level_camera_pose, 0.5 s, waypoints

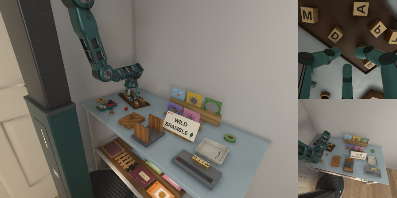R -120 488 1063, 0 100 1, 69 0 -72, 28, tips 0 -23 153, 19 11 152, -19 11 152. Camera 538, 1 42 91, 100 -2 0
R470622516500600501569500428028t500500500i500500500m500500500

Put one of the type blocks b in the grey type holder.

R477619514500600500566500424029i500500501m500500501
